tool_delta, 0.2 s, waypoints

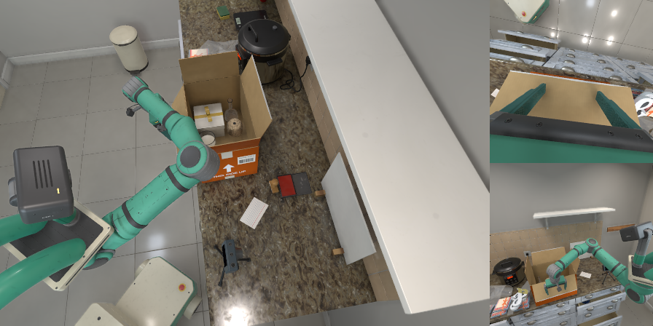R -308 1039 707, 29 96 6, -20 0 98, 128. Camera 1240, 0 89 46, 100 0 0

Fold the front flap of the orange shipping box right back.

R493500514500495500500
